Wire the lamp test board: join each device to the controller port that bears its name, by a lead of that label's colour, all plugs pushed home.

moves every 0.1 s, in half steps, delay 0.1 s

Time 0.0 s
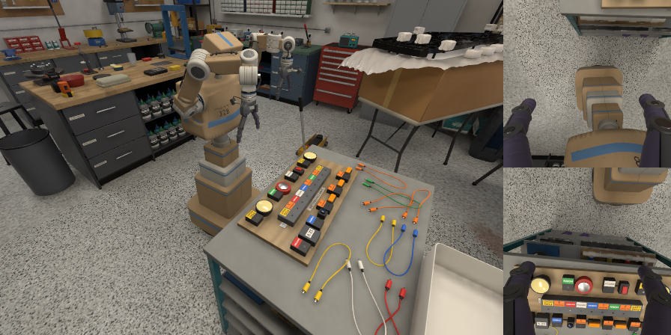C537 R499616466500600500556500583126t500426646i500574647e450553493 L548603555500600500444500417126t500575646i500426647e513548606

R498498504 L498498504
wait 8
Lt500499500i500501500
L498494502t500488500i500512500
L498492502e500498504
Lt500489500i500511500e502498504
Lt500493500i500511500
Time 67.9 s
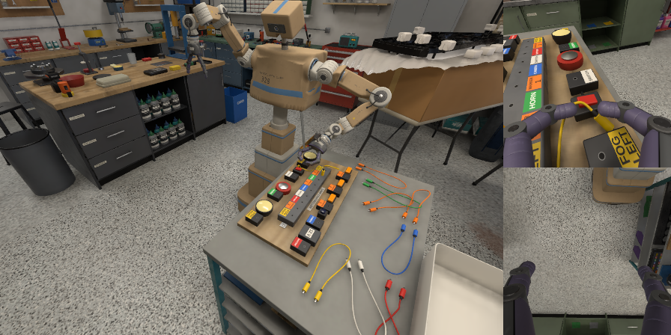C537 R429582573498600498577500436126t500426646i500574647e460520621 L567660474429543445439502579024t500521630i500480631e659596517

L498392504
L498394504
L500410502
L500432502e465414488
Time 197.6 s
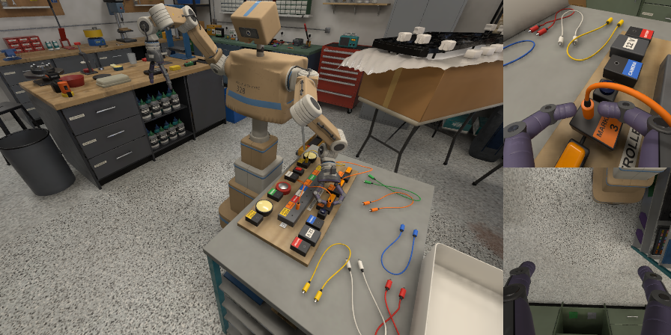C537 R394582528499600498579500438126t500426646i500574647e425520576 L581666406491557418401500511023t500520630i500481631e553583449

L503488514
L509478525502500498500e500514504
L514470535502498498500e581466484
Re501502494 L520458536500500500500e679414484
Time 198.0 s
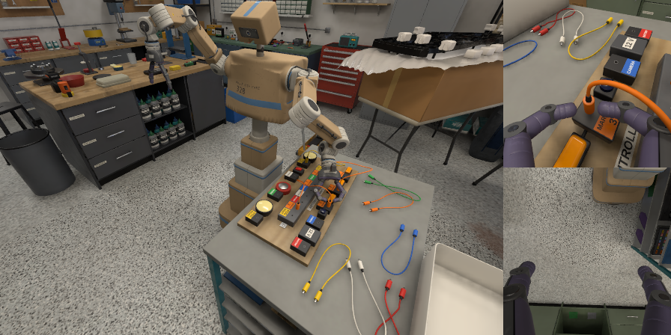C537 R394582528499600498579500438126t500426646i500574647e425521576 L582663410493558419400502510023t500520630i500481631e557582448

L525446532496502504500e702404505
L531442529e660424528
L531448529e610442533
L527456523e567456529
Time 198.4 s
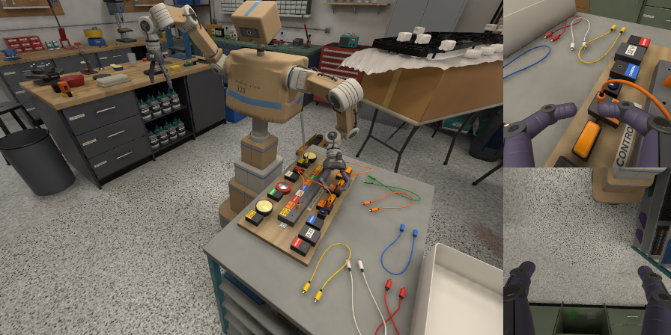C537 R394582528498600498579500438126t500426646i500574647e424520576 L588654415492557418400501510023t500520630i500481631e586568449

L518472514e532474517
hold
hold
hold
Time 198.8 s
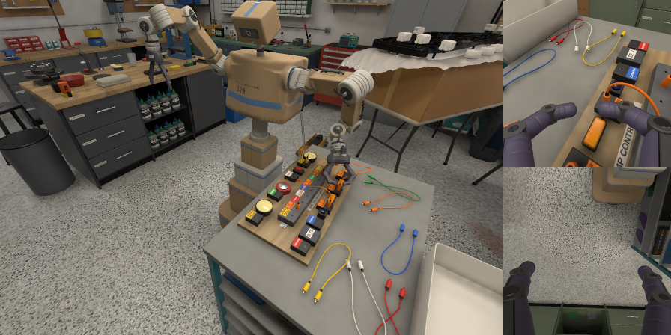C537 R394582528499600498579500438126t500426646i500574647e425520576 L591650417492557418401500511023t500520630i500481631e595562454

L498472504e499470506
L498444504e496436517
L498420504e487406527
L500406504e474390539
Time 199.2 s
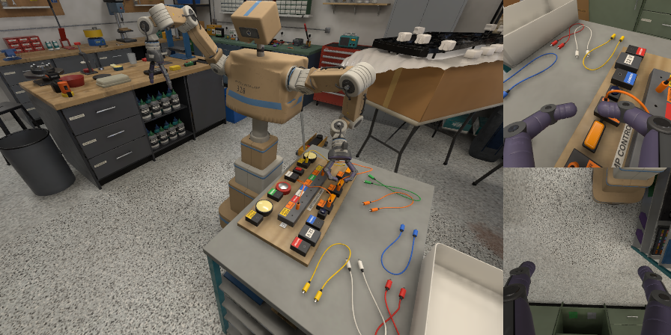C537 R394582528499600498579500438126t500426646i500574647e424520576 L590641417491557418401500511023t500520630i500481631e595551457

L500400504e463384550
L500402504500500500500e445394550
L500420504e438422539
L500442504
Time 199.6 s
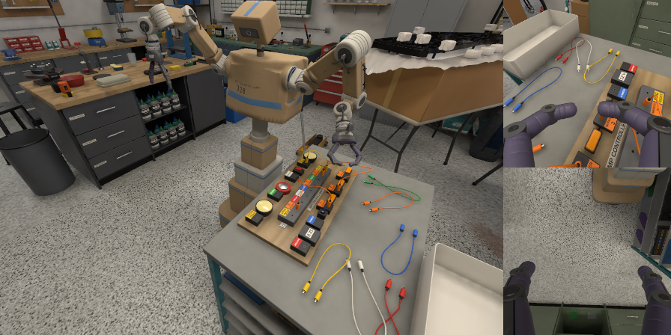C537 R394582528499600498579500438126t500426646i500574647e424520576 L590622417491557418401500511023t500520630i500481631e586530467

L500466502
hold
hold
hold
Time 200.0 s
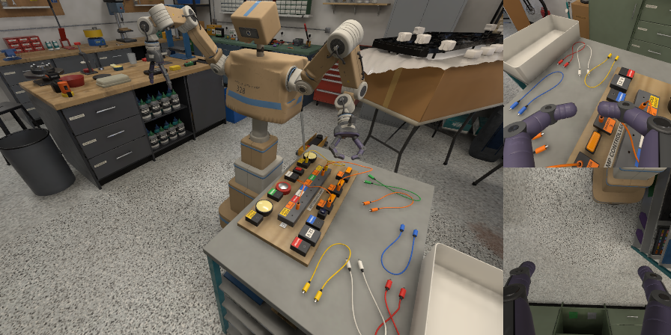C537 R394582528499600498579500438126t500426646i500574647e425520576 L591618417491557418401500511023t500520630i500481631e582527469

L522498520507498507500
L546496536514494517500
L571494549523490526500
L582494556531486531500
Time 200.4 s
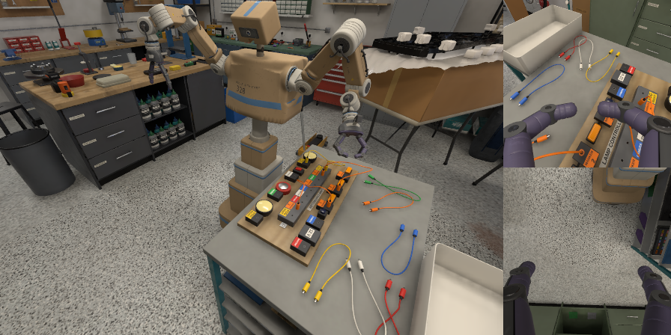C537 R394582528499600498579500438126t500426646i500574647e425520576 L599618423488563423401489507023t500520630i500481631e587525472

L591494561540482536500
L591496561544478536500
L591496561548474535500e538502518
L593496563550470535500
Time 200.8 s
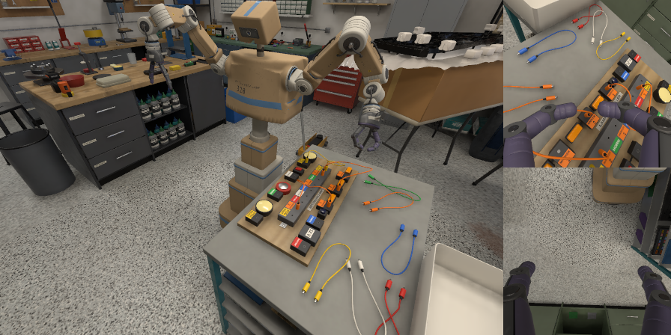C537 R394582528499600498579500438126t500426646i500574647e425520576 L617618435479579443408465485023t500520630i500481631e594525476

L591502563551468531500
L587514559555466529500
L578534552555464525500e566552497
L569556543554464521500e570568493
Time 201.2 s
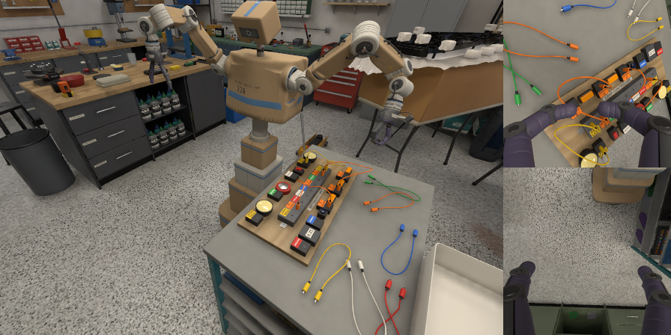C537 R394582528499600498579500438126t500426646i500574647e425520576 L635622448471591469424459449023t500520630i500481631e608532479

L551578531554464515500e560582482
L536594522556464512500e552594479
L519602512551466507500e544602475
L511606505549468505500e538612482
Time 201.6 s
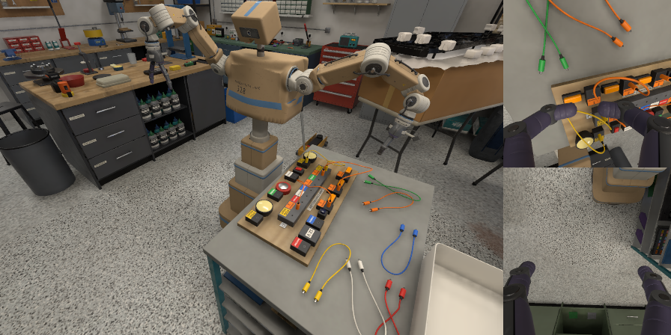C537 R394582528499600498579500438126t500426646i500574647e425520576 L643638453466594495441475423023t500520630i500481631e618545476

L506604503542472502500e535612492
L506600503536478498500
L504582504520486498500
L502558504
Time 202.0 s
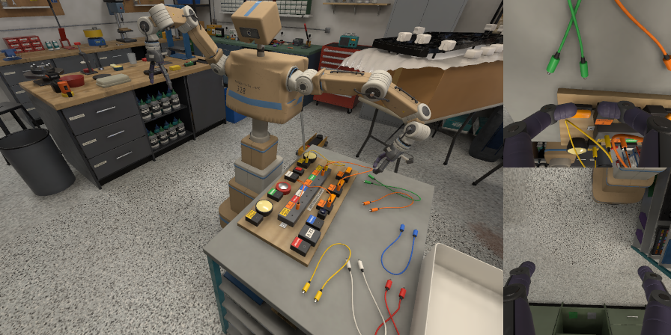C537 R394582528499600498579500438126t500426646i500574647e424520576 L644660454464592516457499410023t500520630i500481631e626568475

L502530504
hold
L502496502500500498500
hold
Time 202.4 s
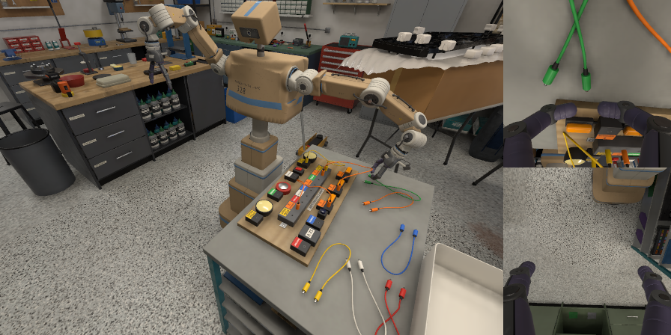C537 R394582528499600498579500438126t500426646i500574647e424521576 L644666454464592516458500409023t500520630i500481631e627575476

L500496502
hold
R500498504
L498500502
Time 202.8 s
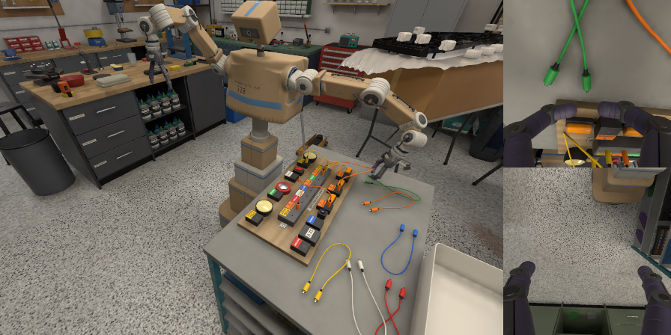C537 R394582528499600498579500438126t500426646i500574647e424521576 L645666454465592517458500409023t500520630i500481631e627575475

L494516505
L491536507
L491544509
L495542507498498500500
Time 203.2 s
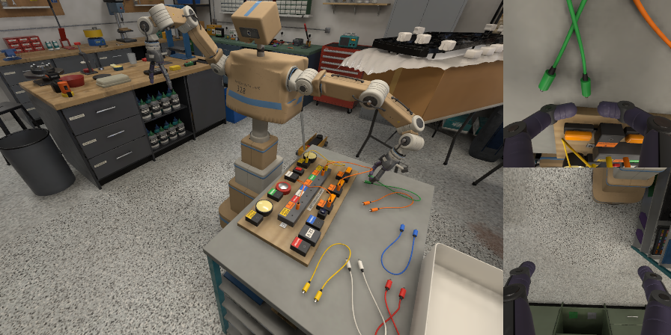C537 R394582528499600498579500438126t500426646i500574647e424520576 L643671454465592517458500409023t500520630i500481631e627577475

L498534504
L500528504
L506516501
L512508497
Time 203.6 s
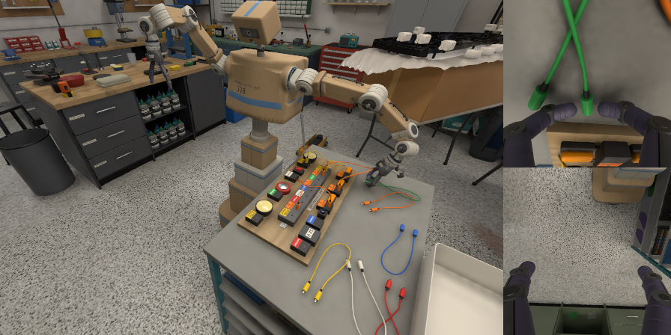C537 R394582528499600498579500438126t500426646i500574647e424520576 L643679455464592516459500409023t500520630i500481631e627582476

L510500497
hold
L502498504t500500501
hold
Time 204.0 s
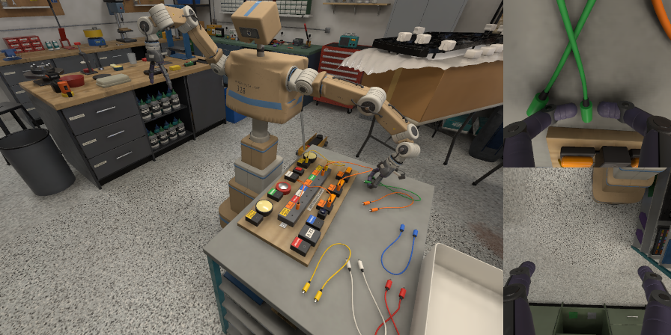C537 R394582528499600498579500438126t500426646i500574647e424520576 L644680454464592516459500409022t500520629i500481630e628585477

hold
Li500499501
Lt500495501i500504501
hold
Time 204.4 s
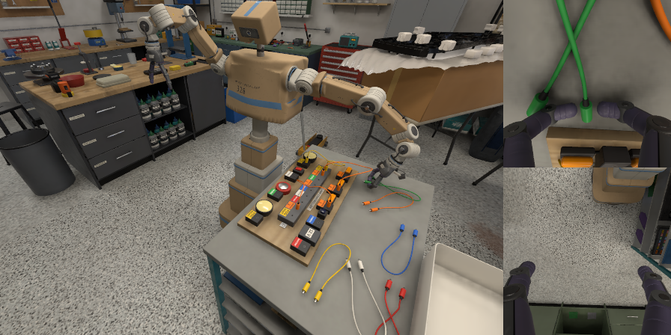C537 R394582528499600498579500438126t500426646i500574647e424520576 L644680454464592516459499409022t500519630i500481630e628585477

Lt500496500i500504500
Lt500497500i500505500
hold
Lt500503500i500500501
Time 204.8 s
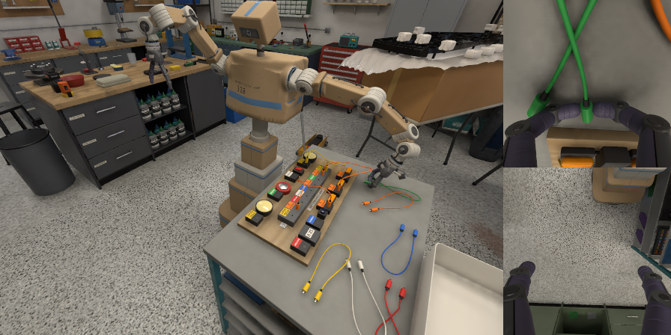C537 R394582528499600498579500438126t500426646i500574647e425520576 L645680454465592516459499409011t500514630i500486630e628585477

Lt500497497i500509495
Lt500489492i500519487
Lt500481487i500527479
Lt500484490i500522484
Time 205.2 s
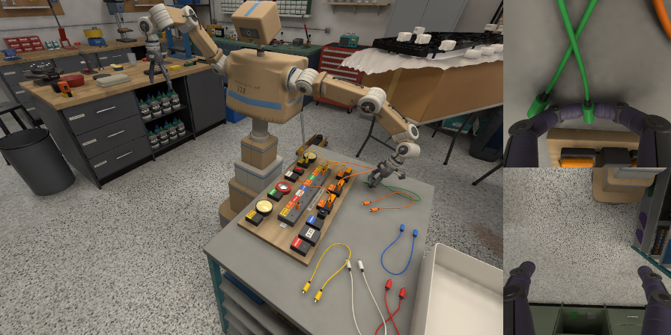C537 R394582528499600498579500438126t500426646i500574647e424520576 L645680454464592516459500409008t500513628i500489628e628585477

L500488502t500487493i500519488
L500470502t500491496i500515493
L500452502t500493497i500513494
L498442502t500492496i500514492e512522519
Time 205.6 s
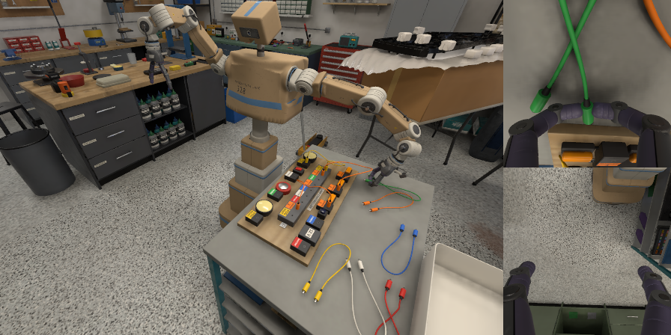C537 R394582528499600498579500438126t500426646i500574647e424520576 L645676454465592516459500409008t500513629i500489629e628584477

L497448506t500489494i500517489e515528527
L497470508t500487492i500520487e510520519
Lt500485491i500523484e505512510
L496496504t500485490i500523483
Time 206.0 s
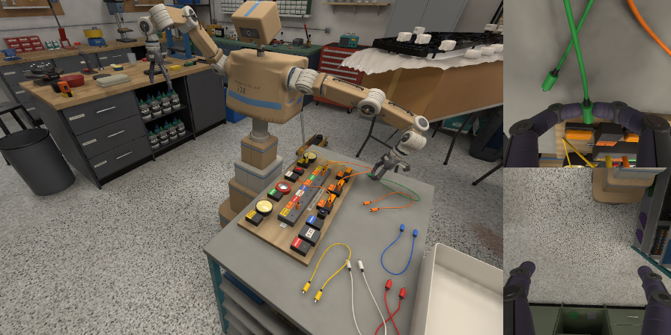C537 R394582528499600498579500438126t500426646i500574647e424521576 L645669454465592516459500409008t500512629i500489630e630588481

Lt500489493i500519488
Lt500492496i500514492
Lt500493496i500513493
hold
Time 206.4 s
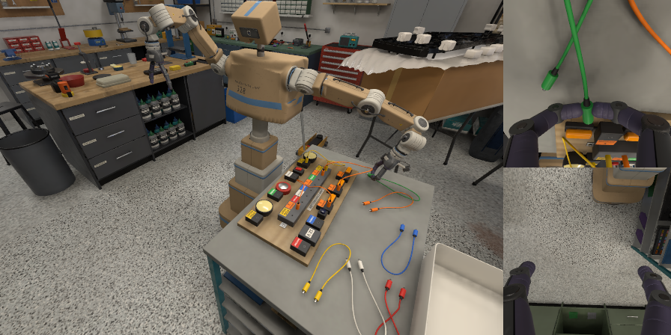C537 R394582528499600498579500438126t500426646i500574647e424520576 L645669454464592516459500409008t500513629i500489630e630588481

L498494502
L500478502502498496500e492472481
L496458500505496489500e475442454
L494436499508492483500e448410425
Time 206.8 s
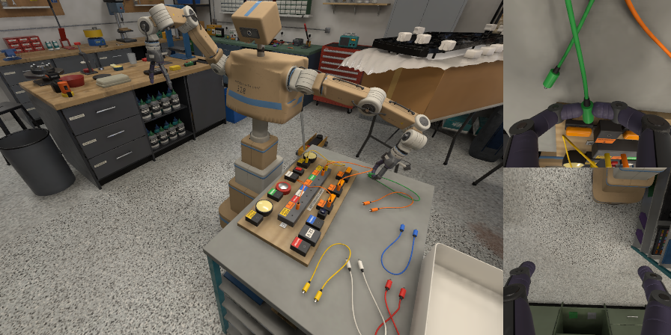C537 R394582528498600498579500438126t500426646i500574647e424520576 L645665454467593517460503408008t500513629i500489630e628583477

L499408488509484473500t500491495i500515491e419388414
L506390483510478465500t500489493i500518488e406386425
L506386481512476459500t500487492i500520486e404394445
L508388479512476457500t500485490i500523483e402404464
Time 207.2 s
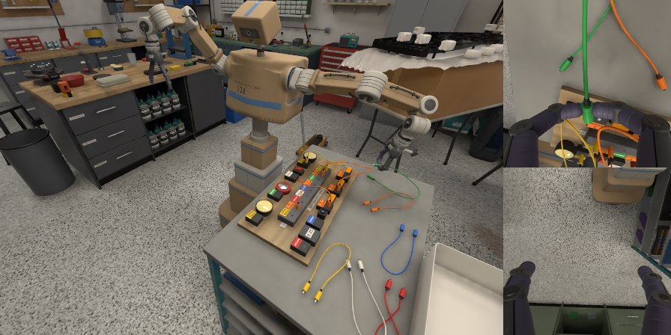C537 R394582527499600498579500438126t500426646i500574647e424521576 L646648450484597519472514405008t500513629i500489630e615565464

L508388477509474453500t500484489i500525481
L508388475507472451500t500482487i500528478
L507388473505472447500
L507392473503474447500
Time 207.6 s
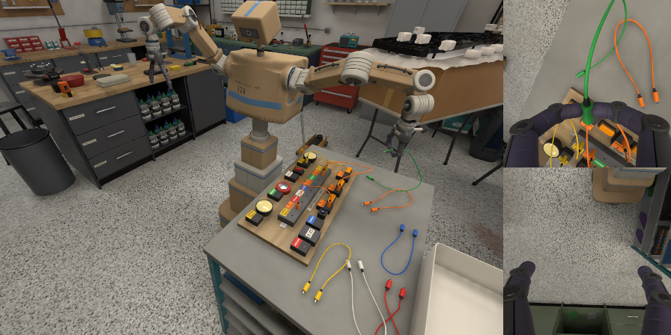C537 R394582528498600498579500438126t500426646i500574647e424520576 L649622444517595525502525403007t500512629i500489630e590546457

L507392473499474450500
L507392473495476452500
L509390475493478452500
L506388475493480452500
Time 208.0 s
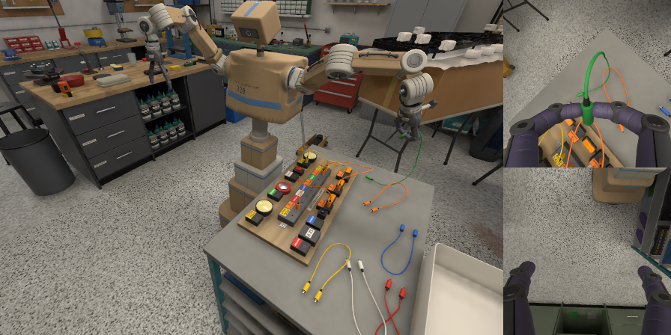C537 R394582528498600498579500438126t500426646i500574647e424520576 L651603439541587527524518405007t500512629i500489630e579542457

L502392476492482457500
L486396483490486463500
L463406496493490473500
L439436512496494482500
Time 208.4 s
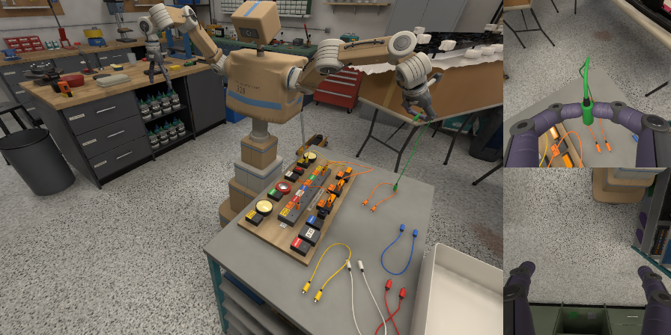C537 R394582528498600498579500438126t500426646i500574647e424520576 L650581434561574528538503408007t500512629i500489630e569539458

L420488526
L425540530
L446582522
L465600514
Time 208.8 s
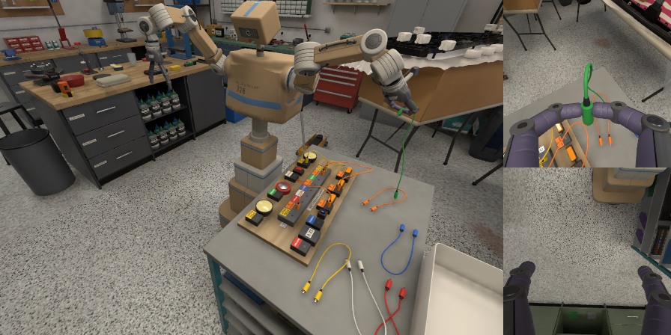C537 R394582528499600498579500438126t500426646i500574647e425520576 L634584438565571528540500408007t500512629i500489630e548544459

L467606509t500484488i500526479
L457598512502500498500
L437588516503500492500t500483488i500528478
L419580518507500487500
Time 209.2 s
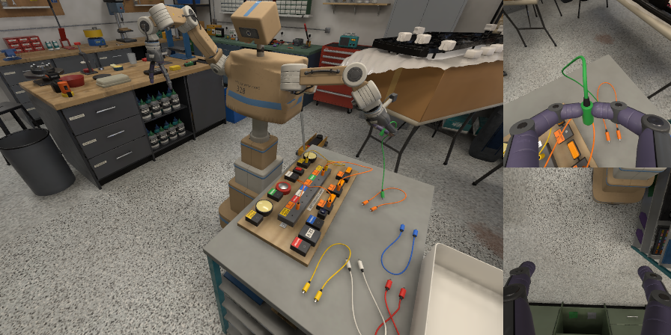C537 R394582528498600498579500438126t500426646i500574647e425520576 L628603439566570529540501408007t500512629i500489629e540555457

L410568521508500483500
L408562522510500481500
L404558524510500479500
L406558522510500479500
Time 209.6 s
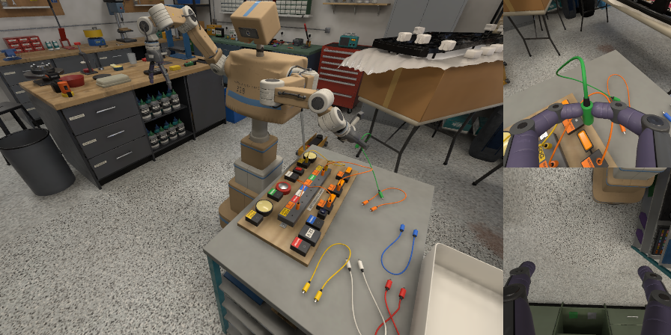C537 R394582528499600498579500438126t500426646i500574647e425520576 L609618443574558533540501408007t500512629i500489630e522570464

L410564521510500479500
L417572519512498479500
L429580515510498481500
L441592512510500483500
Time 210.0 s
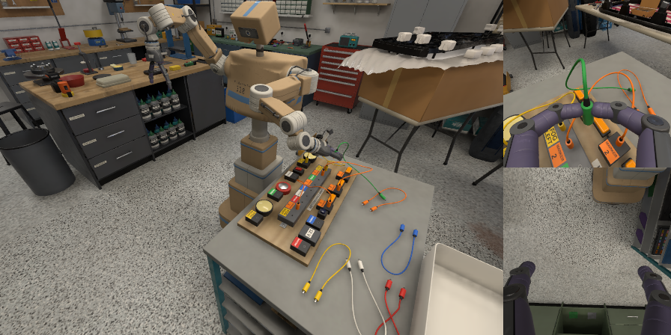C537 R394582528499600498579500438126t500426646i500574647e425520576 L591632447583543537540502408007t500512629i500489630e512580474

L459598510509500485500
L475592509505500489500
L486578505
L494552505
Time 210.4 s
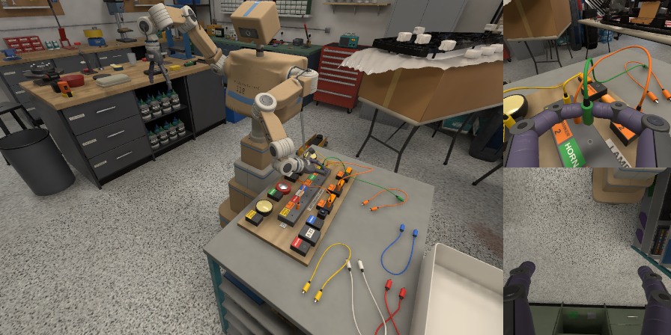C537 R394582528499600498579500438126t500426646i500574647e424520576 L583651449587532538540502408007t500512629i500489630e516589471

hold
Lt500485490i500524481
L502496502t500489493i500520486
Lt500492496i500515491
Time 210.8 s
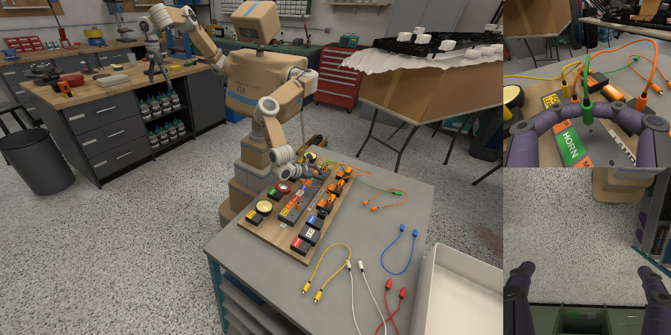C537 R394582528499600498579500438126t500426646i500574647e425520576 L582656449586533538540502408007t500512629i500489630e518592470

Lt500493497i500514492
Lt500493496
hold
hold
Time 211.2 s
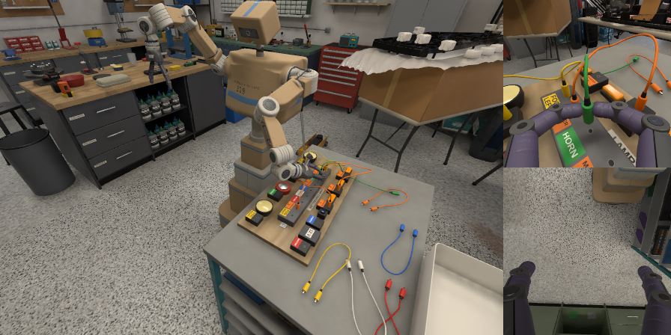C537 R394582528499600498579500438126t500426646i500574647e425520576 L582656449586533538540502408008t500513630i500489630e518592470

hold
hold
L500500502500500498500
L500506502
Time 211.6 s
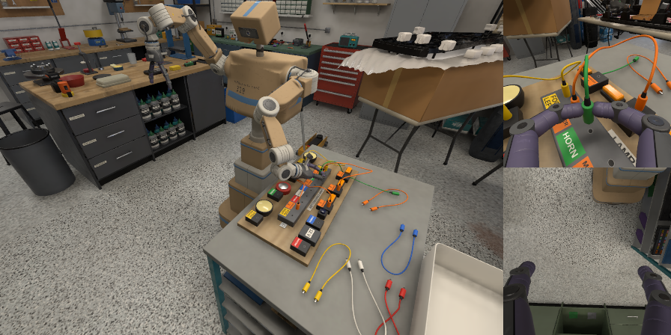C537 R394582528499600498579500438126t500426646i500574647e425520576 L582656449586533538540502408008t500513630i500489630e518592470

L500508502500498496500
L498510502
L498510504500500498500
L500510504
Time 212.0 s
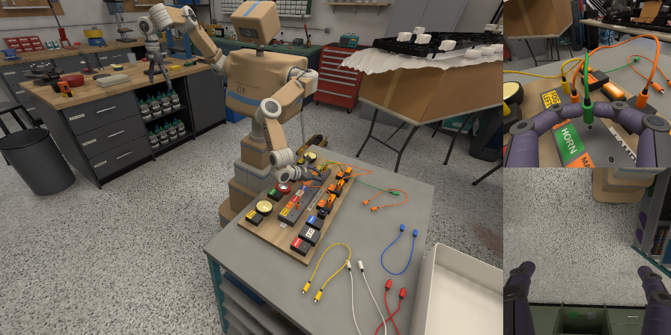C537 R394582528499600498579500438126t500426646i500574647e425520576 L581658448587531539541501409008t500513630i500489630e520593468

L502508504500500498500
L502506502
L502504502
L502502502
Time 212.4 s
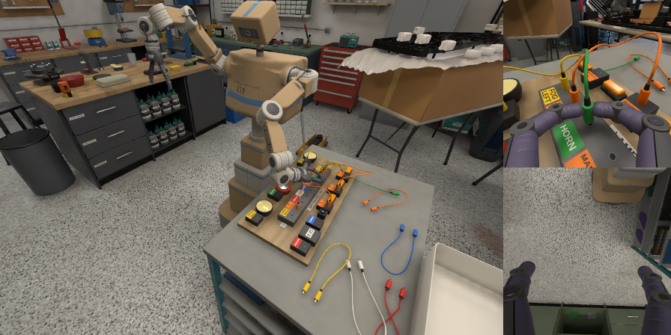C537 R394582528499600498579500438126t500426646i500574647e425520576 L582660449587530539541501409008t500513630i500489630e521595468

L500502502
L500502504
L502504504
L502504504
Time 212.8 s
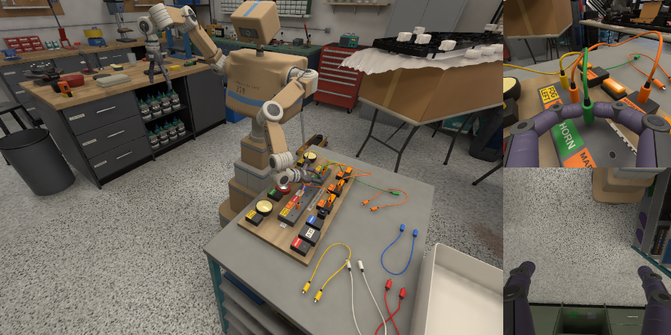C537 R394582528499600498579500438126t500426646i500574647e425520576 L582661449587530539541501409008t500513630i500489630e522595467

L502504504t500489494i500516489
L502506504t500487492i500519486
L502506504t500486491i500521484
L502506504t500484489i500524482
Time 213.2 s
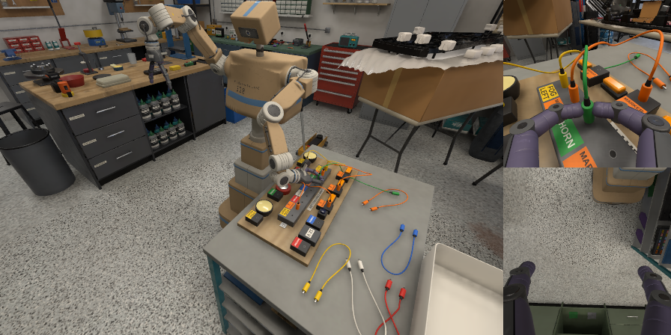C537 R394582528499600498579500438126t500426646i500574647e425520576 L582662449587530539541501409008t500513629i500489629e522596467

L502498502t500482488i500526479
L500496502t500481487i500527478
hold
Lt500482487
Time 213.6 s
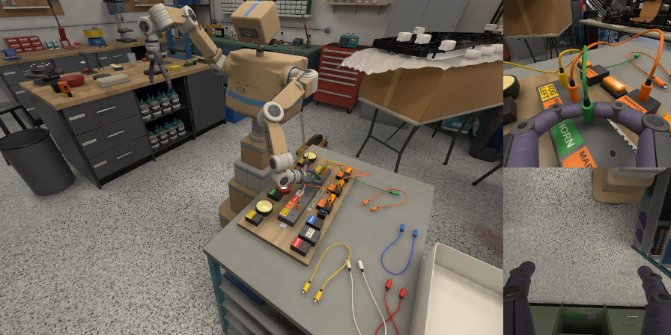C537 R394582528499600498579500438126t500426646i500574647e425520576 L582662448587530539541501409007t500513629i500489629e522596467

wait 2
L500496504
L500500504
L500502504
L500506504
L502510504
L502512504
